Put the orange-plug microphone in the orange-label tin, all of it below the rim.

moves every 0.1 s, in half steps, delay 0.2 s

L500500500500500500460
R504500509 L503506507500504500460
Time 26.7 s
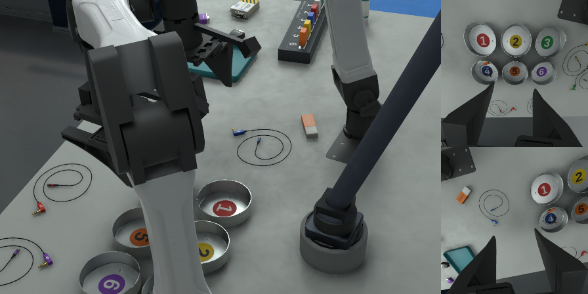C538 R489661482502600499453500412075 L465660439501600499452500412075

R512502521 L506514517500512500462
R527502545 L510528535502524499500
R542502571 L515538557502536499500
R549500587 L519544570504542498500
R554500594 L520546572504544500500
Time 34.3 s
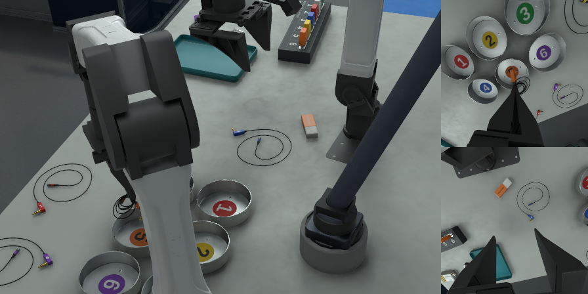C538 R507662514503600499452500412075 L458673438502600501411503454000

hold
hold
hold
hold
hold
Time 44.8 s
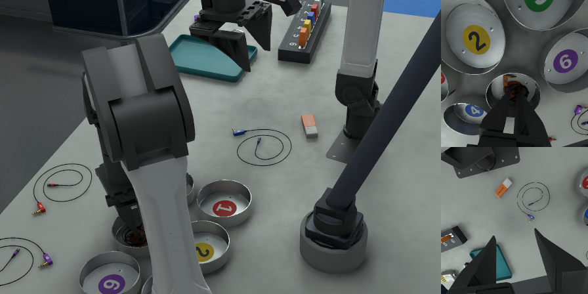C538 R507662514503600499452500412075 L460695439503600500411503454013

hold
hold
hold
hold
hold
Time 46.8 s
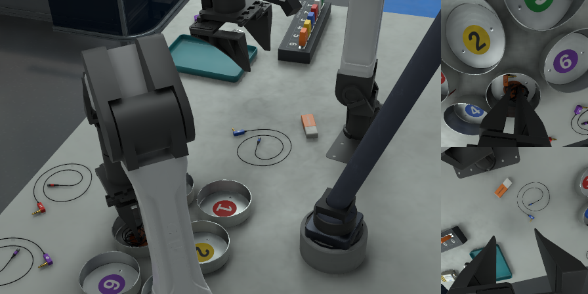C538 R507662514503600499452500412075 L460695439503600500411503454013

hold
hold
hold
hold
hold
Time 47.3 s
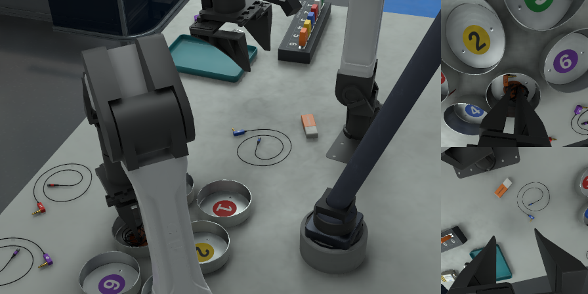C538 R507662514503600499452500412075 L460695439503600501411503454013

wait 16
L499502503503500501508
L496504502
L495504503
L493502503
L491496504
L492490506
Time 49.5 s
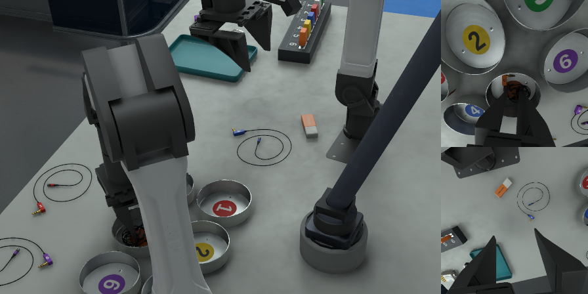C538 R507662514503600499452500412075 L460695438503600500411502454021

L493480508
L493472510
L493466510
L494466507
L495472504
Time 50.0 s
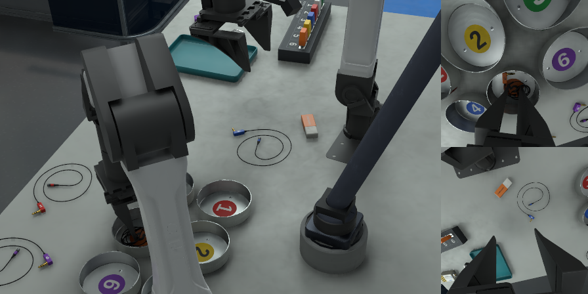C538 R507662514503600499452500412075 L460692439503600500411503454021

hold
hold
hold
hold
hold
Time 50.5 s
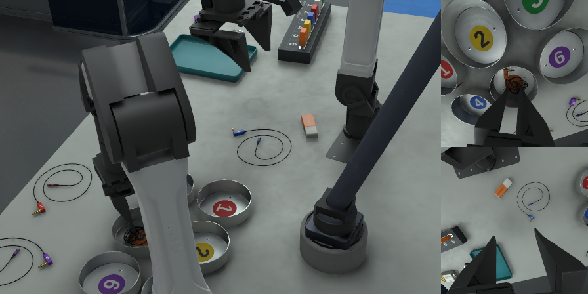C538 R507662514503600499452500412075 L460690439503600500411503454021

hold
hold
hold
hold
hold
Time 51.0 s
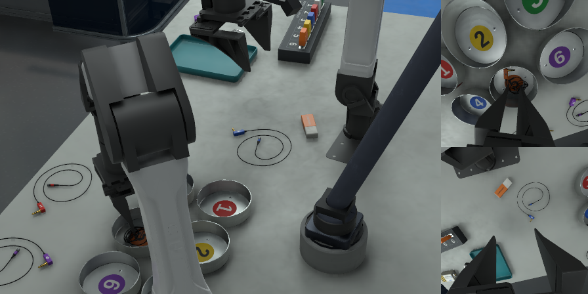C538 R507662514503600499452500412075 L460690439503600500411503454021

hold
hold
hold
hold
hold
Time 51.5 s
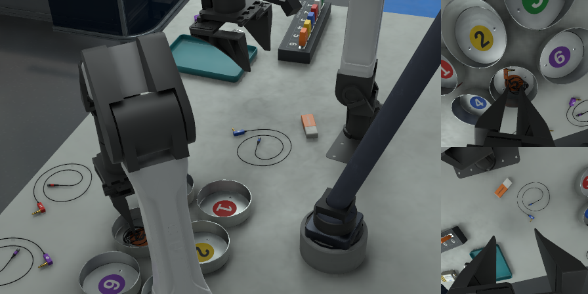C538 R507662514503600499452500412075 L460690439503600500411503454021

hold
hold
hold
hold
hold
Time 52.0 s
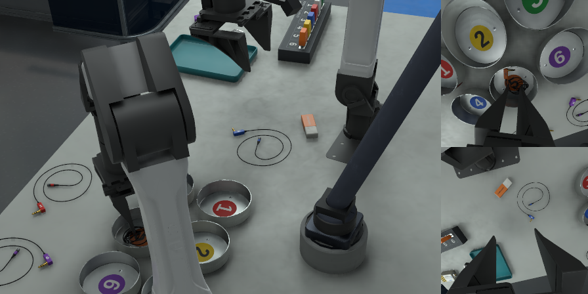C538 R507662514503600499452500412075 L460690439503600500411503454021

hold
hold
hold
hold
hold
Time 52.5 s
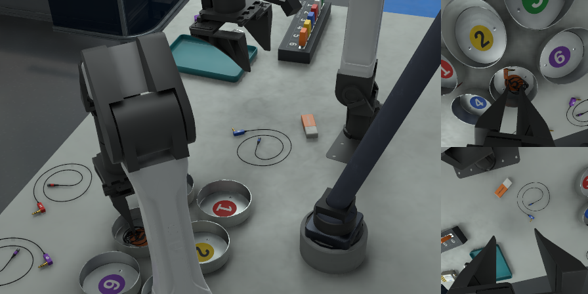C538 R507662514503600499452500412075 L460690439503600500411503454021

hold
hold
hold
hold
hold
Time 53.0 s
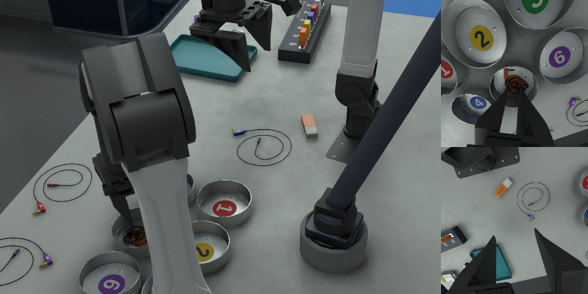C538 R507662514503600499452500412075 L460690439503600500411503454021

hold
hold
L497490503503500501479
hold
hold
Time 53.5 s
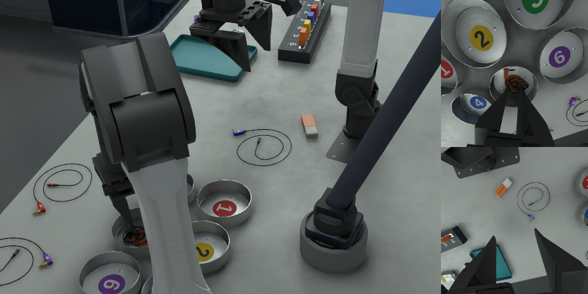C538 R507662514503600499452500412075 L460690439503600500411503454019

hold
hold
hold
hold
hold
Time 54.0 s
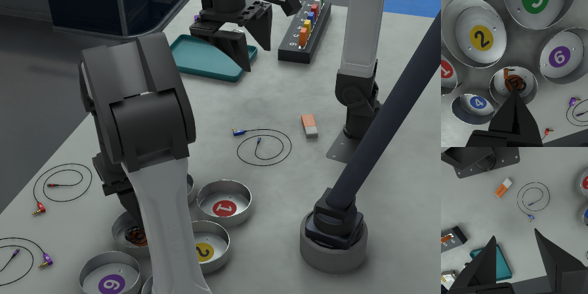C538 R507662514503600499452500412075 L460690439503600500411503454000

hold
hold
hold
hold
hold
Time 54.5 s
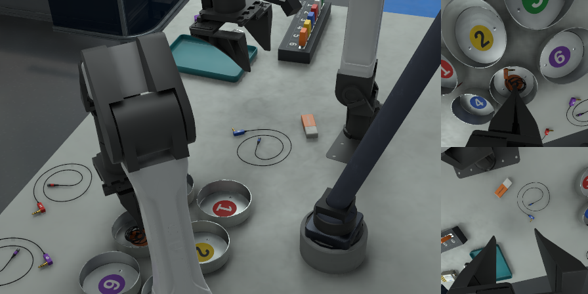C538 R507662514503600499452500412075 L460690439503600500411503454000

hold
hold
hold
hold
hold
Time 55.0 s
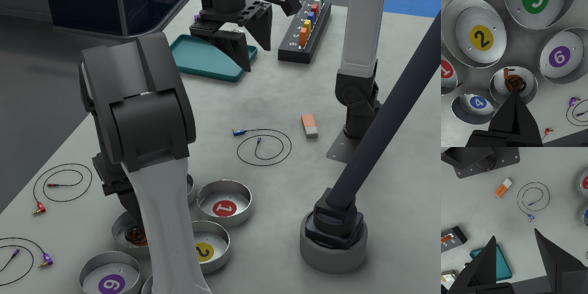C538 R507662514503600499452500412075 L460690439503600500411503454000

hold
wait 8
L497490503
hold
hold
hold
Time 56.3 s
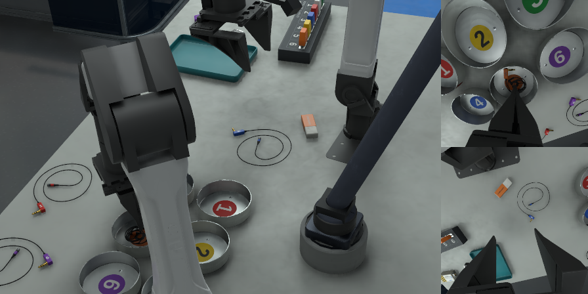C538 R507662514503600499452500412075 L460690439503600500411503454000

hold
hold
hold
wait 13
L497490503503500501516
hold
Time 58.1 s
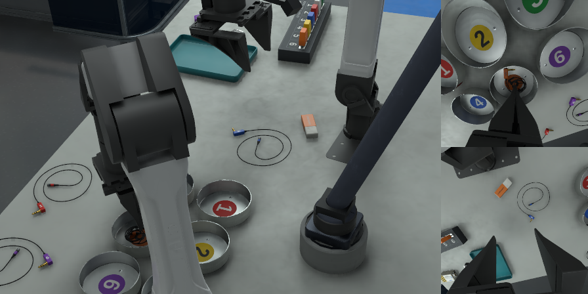C538 R507662514503600499452500412075 L460690439503600500411503454000

hold
hold
hold
hold
hold
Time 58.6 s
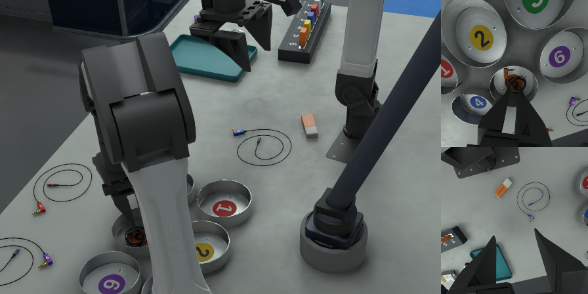C538 R507662514503600499452500412075 L459690439503600500411503454016

hold
hold
L497488503
L497474503
L496458506
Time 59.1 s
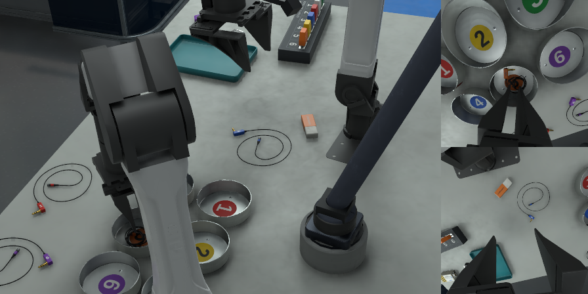C538 R507662514503600499452500412075 L460690439503600500411503454016

L493432514
L490414522
L483410539
L478420552
L481444549
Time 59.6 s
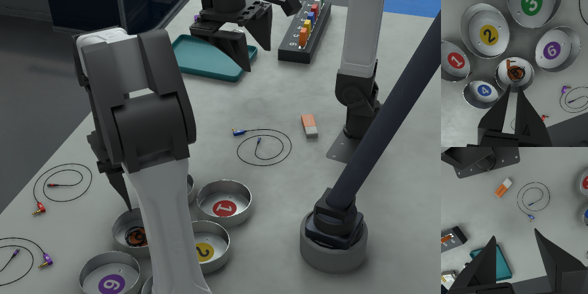C538 R507662514503600499452500412075 L458676443502600502411503454016

L485468534
L491486515
L496494506
hold
hold
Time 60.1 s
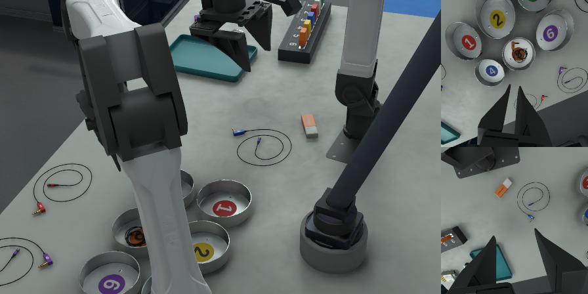C538 R507662514503600499452500412075 L455667450502600502411502455016

hold
hold
hold
hold
hold
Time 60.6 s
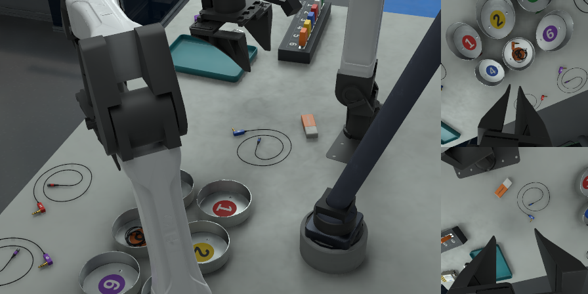C538 R507662514503600499452500412075 L455667450502600502411503454016

hold
hold
hold
